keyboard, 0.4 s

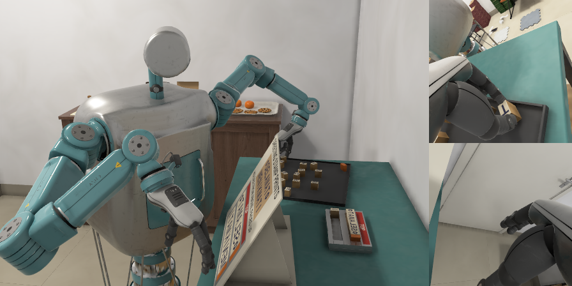R -65 473 732, 0 100 0, 71 0 -71, 96, tips 15 -12 123, 21 106 124, 4 106 125. L 257 615 1621, 0 100 1, 89 0 45, 8, tips 15 -32 124, 15 -65 125, 7 -44 67. Base. Camera 650, -1 32 95, 100 3 0

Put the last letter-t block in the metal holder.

L> a1 r24 s1 x8 middle 0 -1 -3
